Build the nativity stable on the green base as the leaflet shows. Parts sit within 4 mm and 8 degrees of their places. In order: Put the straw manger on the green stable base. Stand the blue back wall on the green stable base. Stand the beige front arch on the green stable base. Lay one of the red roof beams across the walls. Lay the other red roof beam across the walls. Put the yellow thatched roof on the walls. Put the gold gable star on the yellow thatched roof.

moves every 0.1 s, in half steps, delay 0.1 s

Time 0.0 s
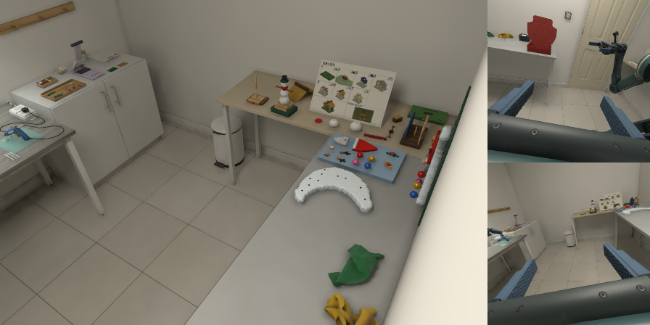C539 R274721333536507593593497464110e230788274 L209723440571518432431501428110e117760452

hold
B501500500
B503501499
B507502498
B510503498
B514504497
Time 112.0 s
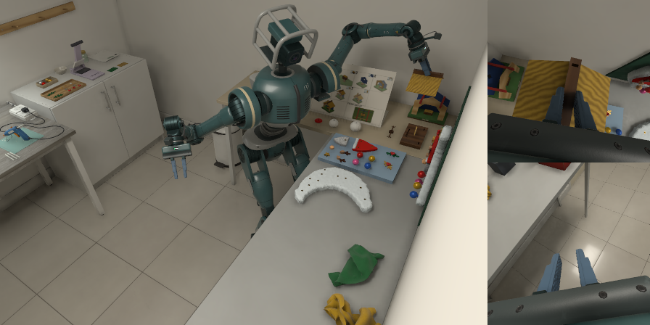C539 R423730510511574434401500484025e424741601 L697690622545584471445500416017e625665693

L524526527500476500500
L541544545500460500500
L554558558500448500500
L562566567500440500500
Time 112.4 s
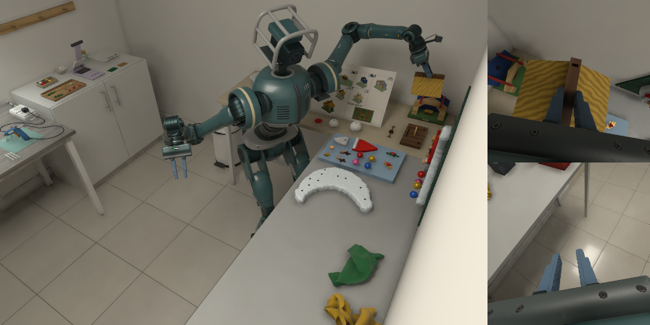C539 R423730510511574434401500484025e424741601 L703696629550584480464500407017e624664693

L564568571500434500500
L561566570500432500500
L556562566502434499500
L551560565502434499500
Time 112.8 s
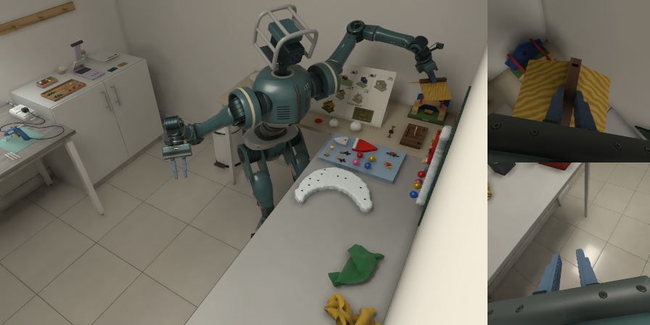C539 R423730510511574434401500484025e424741600 L716710643553585505510500400017e628661688

L549558562500434500500
L545556559500434500500
L544554558500434500500e557542464
L540550555500436500500e557554464
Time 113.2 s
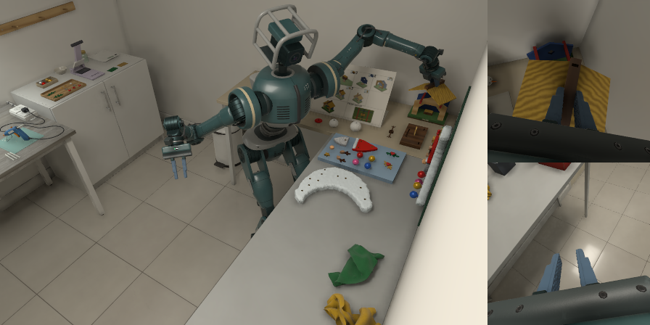C539 R423730510511574434401500484025e424741600 L726723655544585529554500416017e638663680

L536546549500442500500
L526536538502456499500
L519524526502470499500
L509510514500486500500
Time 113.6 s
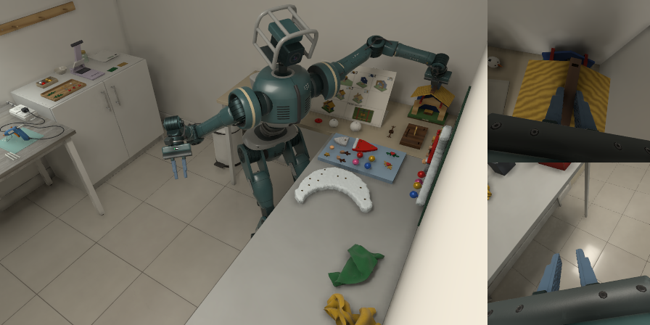C539 R423730510511574434401500484025e424742600 L733732665530585543581501442017e648675673

L502504503500494500500
hold
hold
L500498500
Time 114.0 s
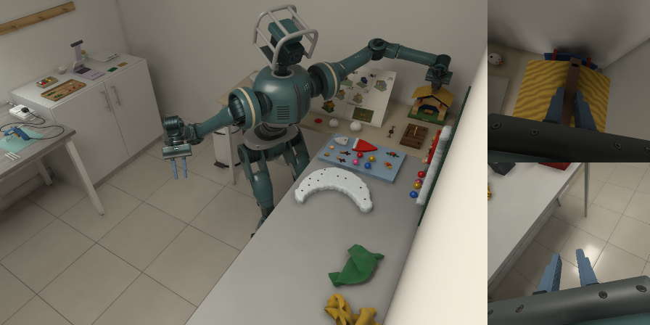C539 R423730510511574434401500484025e424741600 L734733666528585545584501446017e650678671

hold
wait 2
L509506514
L518514531
L530524552499502498500
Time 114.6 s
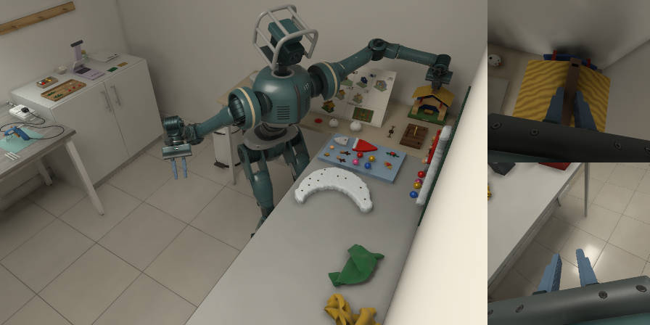C539 R423730510511574434401500484025e424741600 L735733667528585545584501446017e650678671

L539528561
L535532556
L525534543500500500500
L513536525
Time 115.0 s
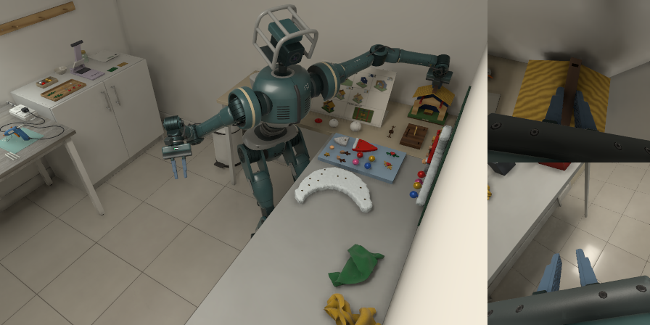C539 R423730510511574434401500484025e424741600 L742739678529585544584500445017e653685670

L505532508
L501524502
L500514500
L500510500
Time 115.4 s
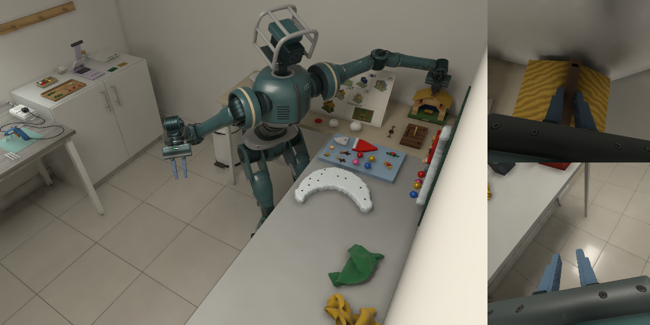C539 R423730510511574434401500484025e424741600 L743745681529585544584500445017e654690669

L499510498
L500508500
hold
L500500500
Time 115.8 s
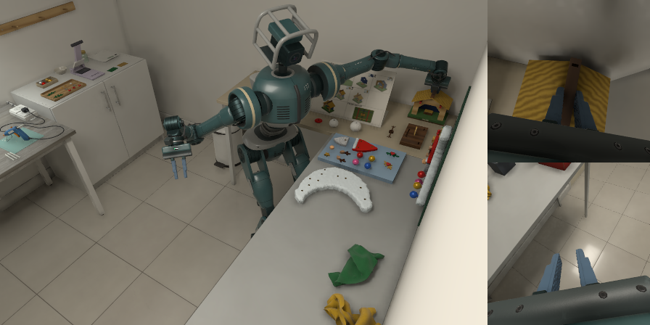C539 R423730510511574434401500484025e424741600 L743747681529585544583500445017e654691669

hold
hold
L500502500
L500506500
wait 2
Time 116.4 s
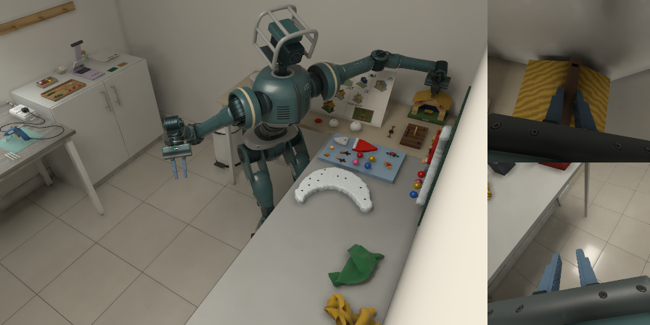C539 R423730510511574434401500484025e424741600 L743748681529585544583500445017e654691669

hold
L500502500500500500516
hold
hold
hold
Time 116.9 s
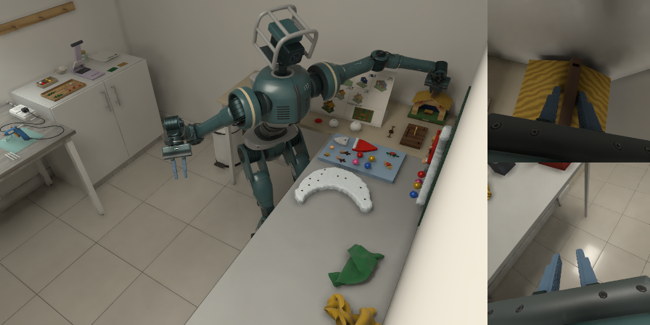C539 R423730510511574434401500484025e424741600 L743748681529585544584500445032e654691669

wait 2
L500484500
L498466497
L491456486
L483458473500500500517
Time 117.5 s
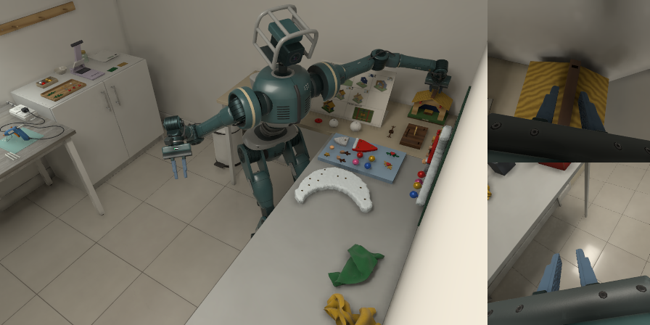C539 R423730510511574434401500484025e424741600 L743745680529585544584500445033e654690669

L466462450
L449468431502500499500
L437474419
L434482414502498499500
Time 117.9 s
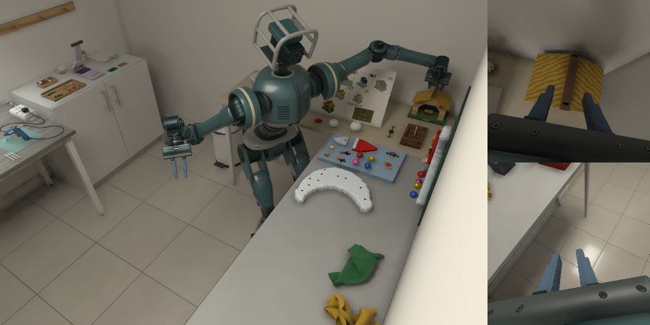C539 R423730510511574434401500484025e424741600 L737737671530585544583500445050e650678671

L433496410502498499500
L436516410503498498500
L440538417e510514494
L443556422503500501500
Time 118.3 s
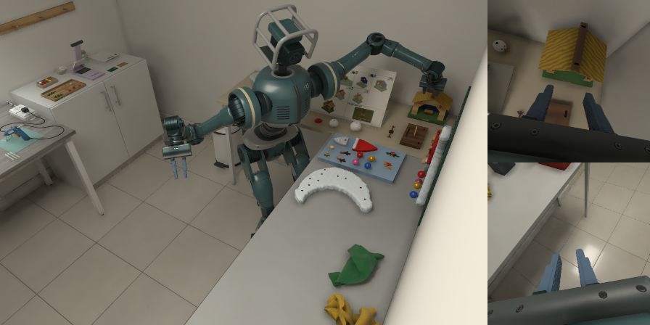C539 R423730510511574434401500484025e424741600 L723736653531583547584499446050e648671671

L449568428502500499500
L450574432502500499500
L452574436502500499500
L455568441
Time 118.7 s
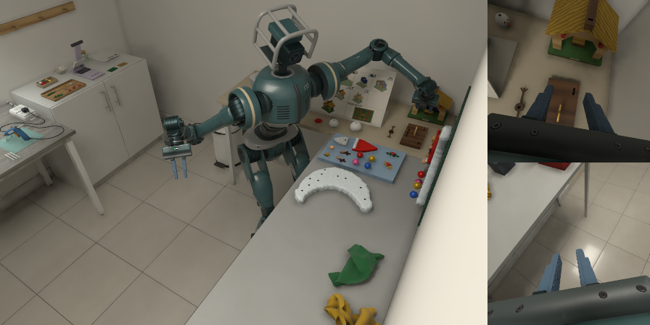C539 R423730510511574434401500484025e424741601 L711748638531582548584500446050e652679669

L467554455502498499500
L478536469
L488518484
hold
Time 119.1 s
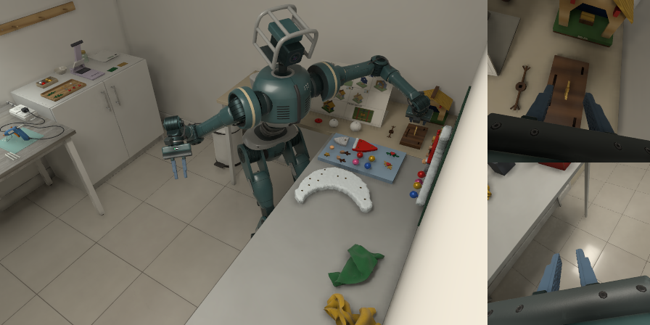C539 R423730510511574434401500484025e424741601 L704760629531581550585500447050e654700668

hold
hold
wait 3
L501500502
hold
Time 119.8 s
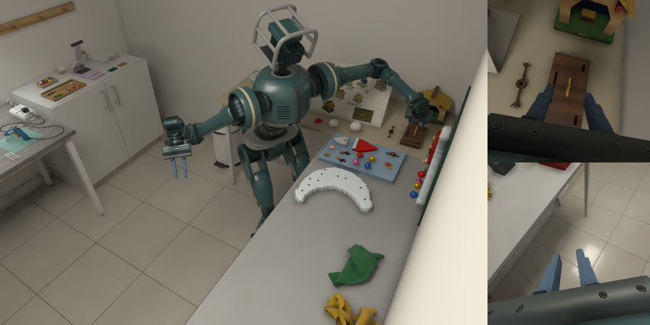C539 R423730510511574434401500484025e424741601 L703760628531581549585500447050e654701668

hold
hold
L505510508500500500480
L513520518
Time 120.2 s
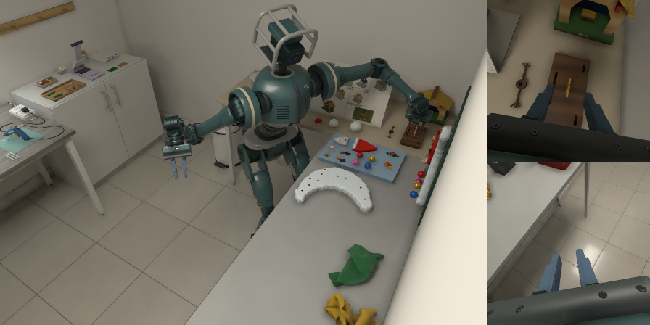C539 R423730510511574434401500484025e424741601 L703760628531581549585500447049e654701668

L518532524
L517540523500500500493
L511544517
L505544508
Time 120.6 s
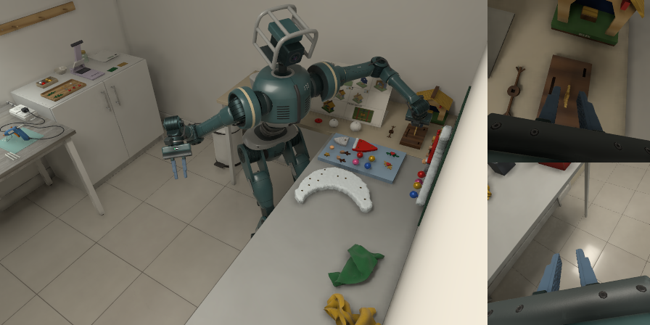C539 R423730510511574434401500484025e424741601 L707767633531581550585500447028e654699668

L501538502
L500532500
L500518500
hold
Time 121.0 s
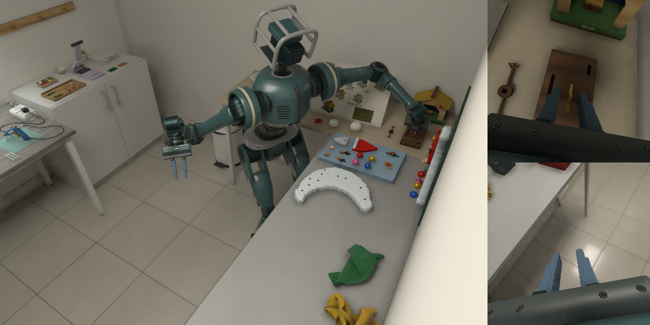C539 R423730510511574434401500484025e424741601 L707775633531581550585500447028e654706668

hold
L500500500501500502472
hold
L500500500500500500500
hold
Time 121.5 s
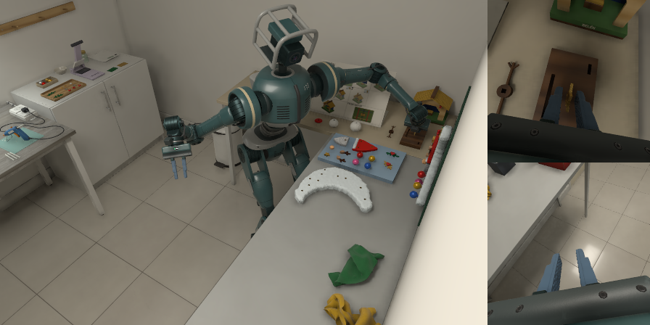C539 R423730510511574434401500484025e424741601 L707775633531581550585501447017e654707668

hold
hold
L500498500
L500484500
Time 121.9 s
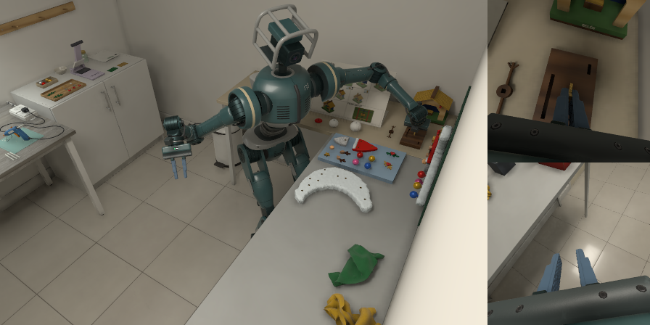C539 R423730510511574434401500484025e424741601 L707775633531581550585500447004e654707668

L500470500
L502462499
L501466497
L500480500
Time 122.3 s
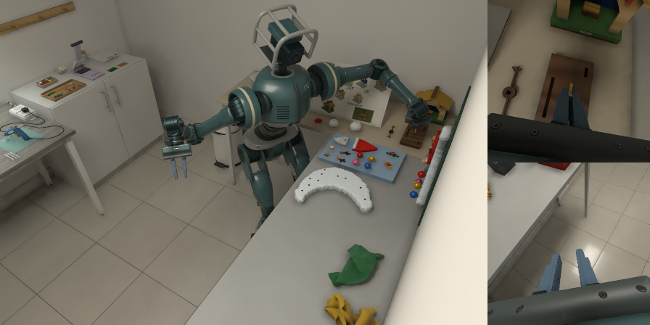C539 R423730510511574434401500484025e424741601 L707769633531581550585500447004e654702668

L500492500
hold
hold
hold
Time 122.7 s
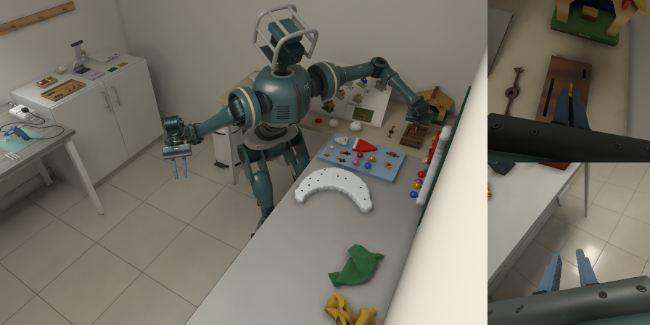C539 R423730510511574434401500484025e424741601 L707767633531581550585500447004e654700668

L506488506499510498500
L514474510496520498500
L521456518492532498500
L527444523490542499500
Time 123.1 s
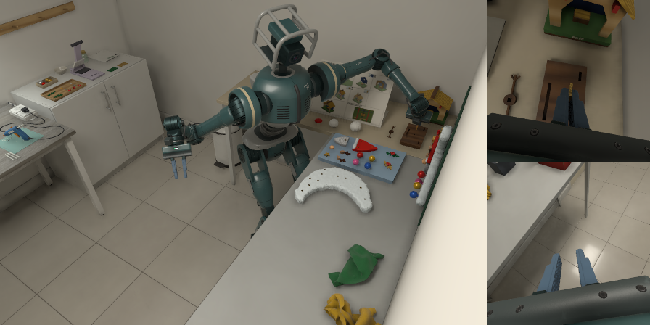C539 R423730510511574434401500484025e424741601 L709764635537581546579498439004e654689667

L533432533490550499500
L532432536487554499500
L532438536489550498500
L531446535489546498500
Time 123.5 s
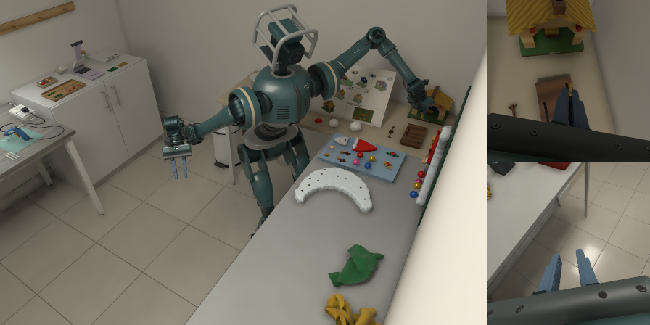C539 R423730510511574434401500484025e424741601 L715751641550583523553492416004e645663670

L529454531492542498500
L525460529493538497500
L524464527493534497500
L523468528493532497500
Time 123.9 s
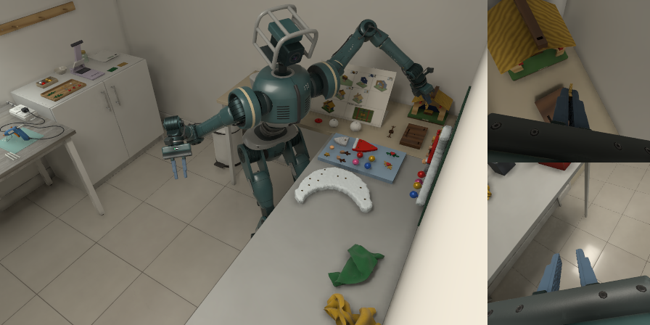C539 R423730510511574434401500484025e424741601 L721742648555583502526485405004e636656677

L522470527494532499500
L523470528494532499500
L523470528494534499500
L521470529494534499500
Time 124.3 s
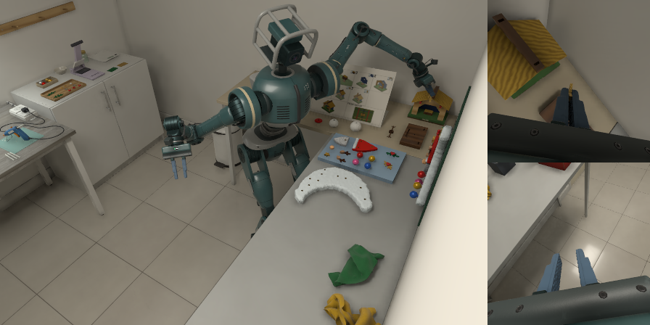C539 R423730510511574434401500484025e424741601 L726735653555582486505480402004e631662686

L523470533494536499500
L525472536493538497500
L527476539493540497500
L530480543492542498500
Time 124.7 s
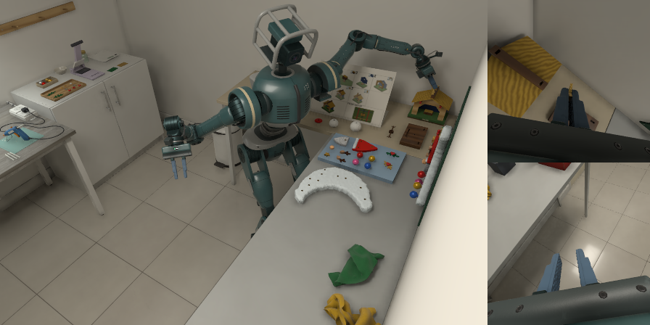C539 R423730510511574434401500484025e424741601 L731729660550580467479475406004e630674693

L528490541493540497500
L526498541493536497500
L521514534496528498500
L515530524497520499500
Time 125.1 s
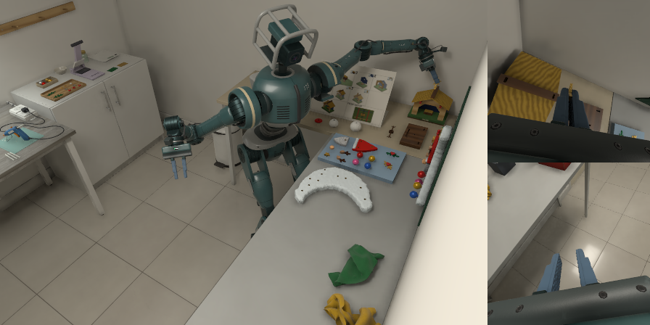C539 R423730510511574434401500484025e424741601 L737727668540577450454470417004e639686689

L508540516
L503538508500504500500
L500526504
hold
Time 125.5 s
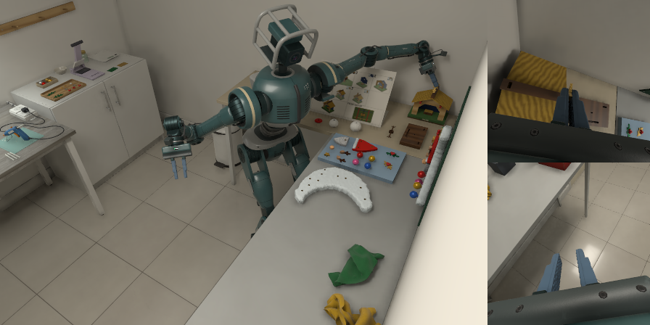C539 R423730510511574434401500484025e424741601 L739734671536576446447469421004e645691682

hold
hold
hold
L500502496
L501504490
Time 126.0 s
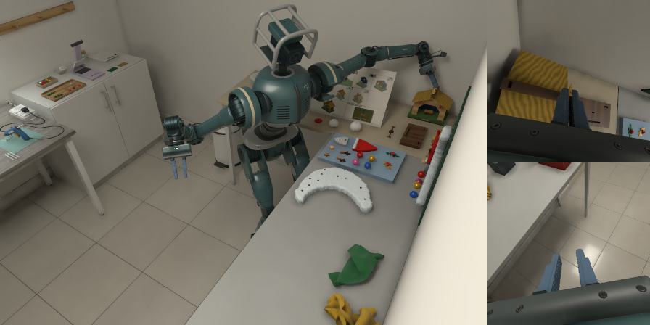C539 R423730510511574434401500484025e424741601 L739735671536576447448469421004e646692682

L500508493
L502508499
L501506502
L501504502
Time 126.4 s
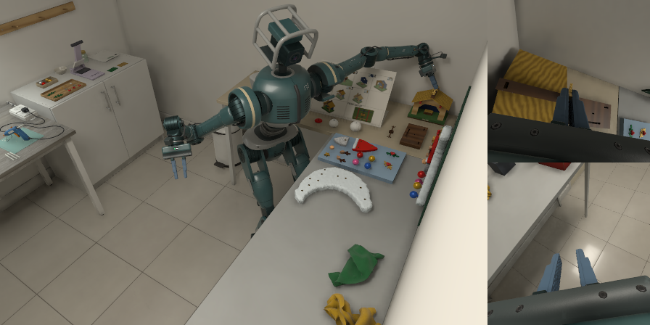C539 R423730510511574434401500484025e424741601 L739736670536576447448469421004e645692682

L501504502
L501504502502500499500
L500502500512500492500
L497502495522500486500
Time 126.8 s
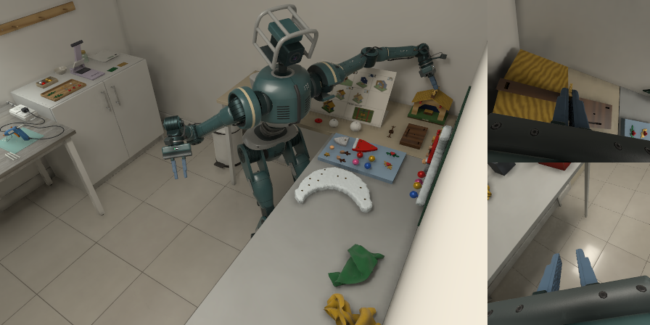C539 R423730510511574434401500484025e424741601 L739737670537577447447470420004e646692682

L493500493525502484500
L494502490523502483500
L496502493514500489500
hold
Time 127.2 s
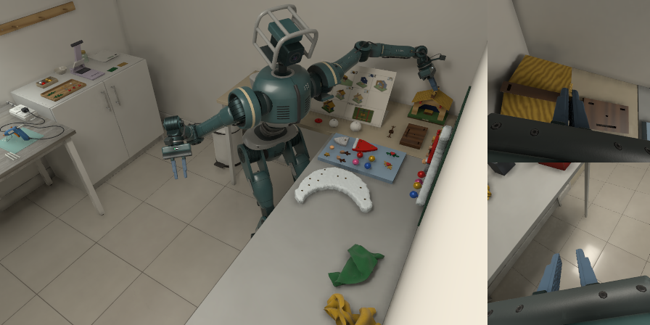C539 R423730510511574434401500484025e424741601 L738738668546580460445490417004e638687689

hold
hold
hold
L499502498507500496500
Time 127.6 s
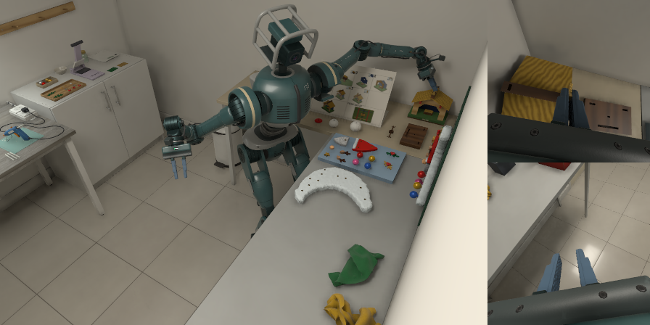C539 R423730510511574434401500484025e424741601 L738738668546580461445491417004e637686690

L497506495514500491500
L498508497
L499508498503500498500
hold
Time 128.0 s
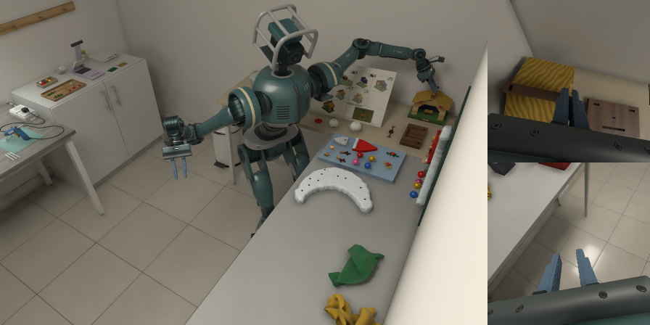C539 R423730510511574434401500484025e424741601 L737739668549580466445499417004e636684692

hold
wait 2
L500500500500500500515
hold
hold
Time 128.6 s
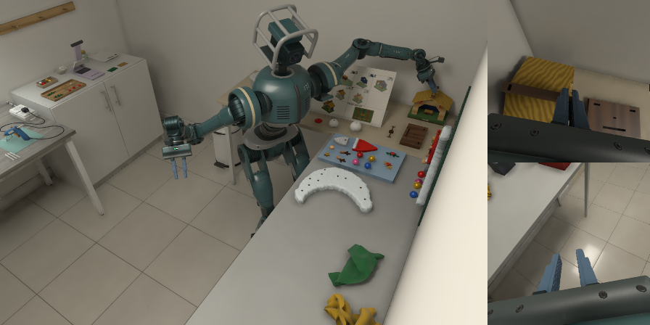C539 R423730510511574434401500484025e424741601 L737739668549580466445499417007e636684692

hold
hold
hold
hold
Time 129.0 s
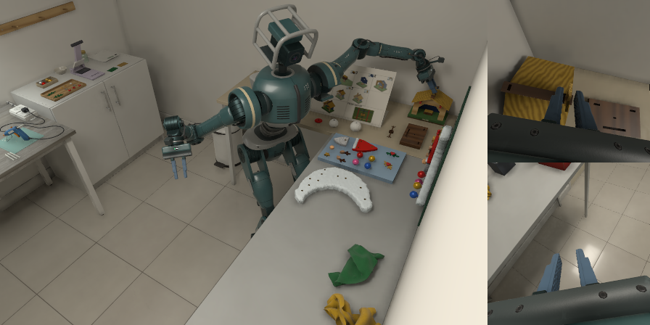C539 R423730510511574434401500484025e424741601 L737739668550580466445499417019e636684692

hold
hold
L500486500
L500470500
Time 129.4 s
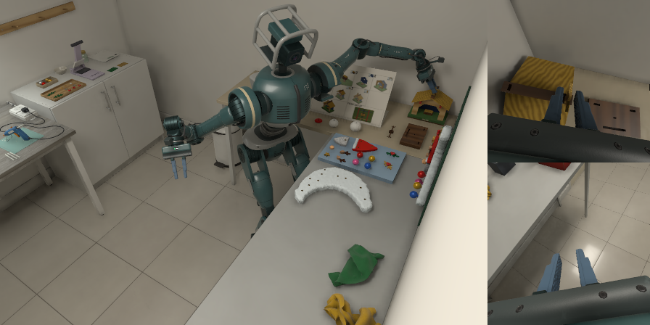C539 R423730510511574434401500484025e424741601 L737739668550580466445499417019e636684692

L500458500e498494501
L499456498500500500531e497496502
L493454493500496500500
L481454488501488497500
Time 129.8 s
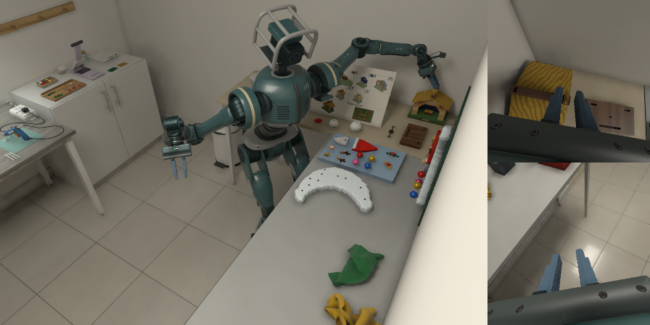C539 R423730510511574434401500484025e424741600 L737732668549580466445499417024e635683692

L458458479500478496500
L439466470498468494500
L427480463498466494500
L428490461498468494500
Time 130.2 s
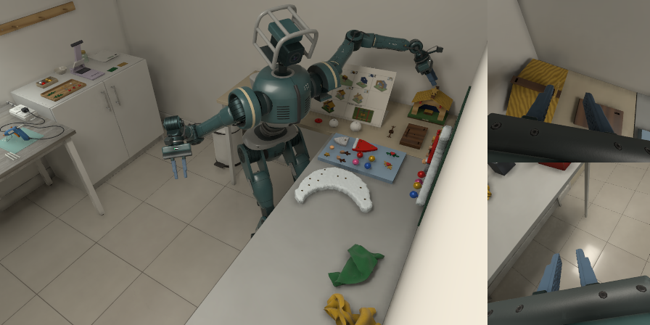C539 R423730510511574434401500484025e424741600 L729724664556579474458500409050e626672696

L441498466498476497500
L462502477497484499500
L481502488497492499500
hold
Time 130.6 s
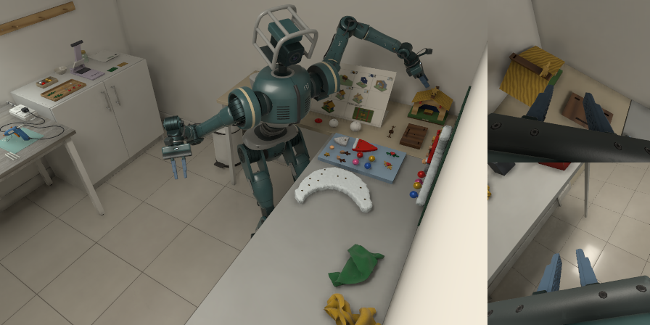C539 R423730510511574434401500484025e424741600 L717722658562577484475501403050e616655692

hold
hold
hold
hold
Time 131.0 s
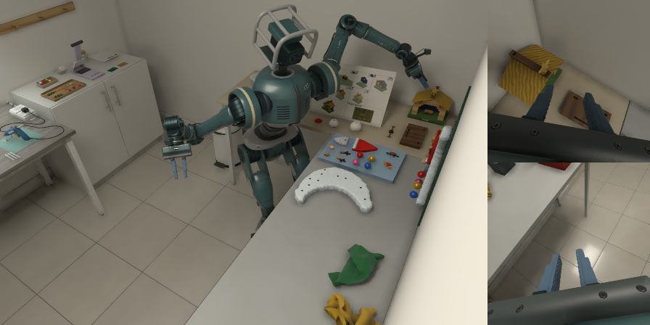C539 R423730510511574434401500484025e424741600 L716722658563576485476500403050e616654692

hold
hold
hold
hold
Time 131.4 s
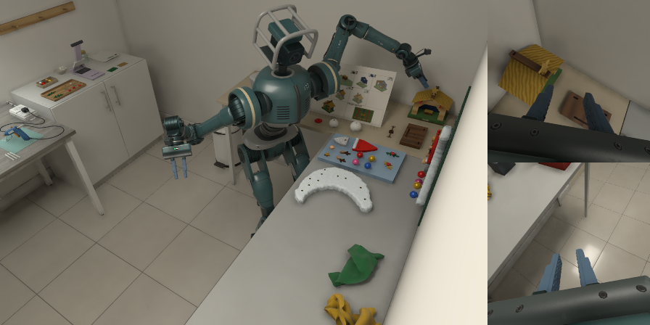C539 R423730510511574434401500484025e424741600 L716722658563576485476500403050e616654692

hold
hold
hold
hold
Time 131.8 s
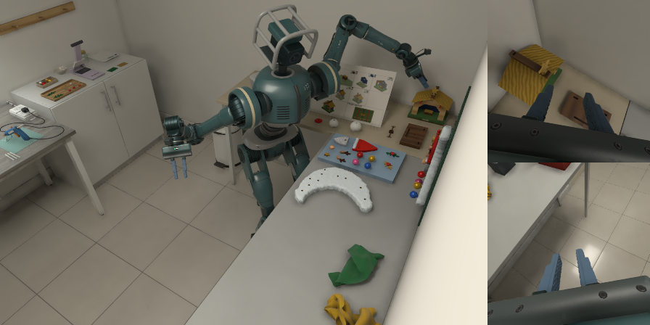C539 R423730510511574434401500484025e424741600 L716722658563576485476500403050e616654692

done
